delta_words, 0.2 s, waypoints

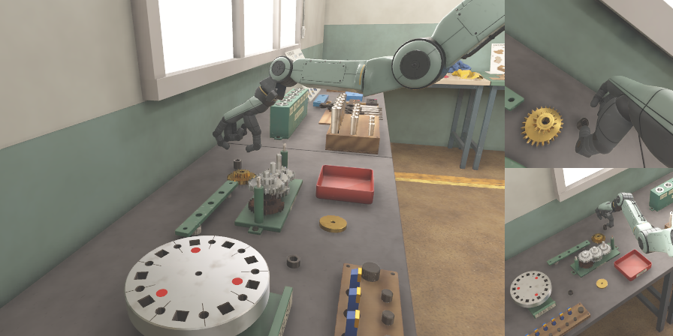R -47 337 992, -5 100 -7, -96 -3 29, 31, tips 22 22 131, 22 90 131, 8 53 85, -14 50 75. Base. Camera 395, 0 37 93, 100 1 0

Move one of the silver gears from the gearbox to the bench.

R right 7 up 25 near 27 ccw 2 close 1t500500499i500501500m500499504r500499505 B500500500
